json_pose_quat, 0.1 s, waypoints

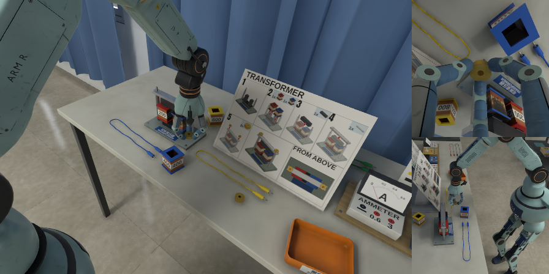R 484 -137 912, 1 1 -100, 10 99 1, 23, tips 0 -19 146, 18 10 146, -17 10 146. Base. Camera -102 -390 1423, 73 24 -63, 36 -93 5
{"arm": {"position": [0.484, -0.137, 0.912], "rotation": [0.003, 0.051, 0.999, 0.004], "gripper": 0.023, "thumb": [0.000, -0.019, 0.146], "index": [0.018, 0.010, 0.146], "middle": [-0.017, 0.010, 0.146]}, "base": [0.000, 0.000, 0.000]}

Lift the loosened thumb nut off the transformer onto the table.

{"arm": {"position": [0.453, -0.178, 0.879], "rotation": [0.003, 0.103, 0.995, 0.004], "gripper": 0.009, "thumb": [0.000, -0.003, 0.138], "index": [-0.002, -0.003, 0.134], "middle": [0.000, 0.000, 0.136]}, "base": [-0.001, 0.000, 0.000]}
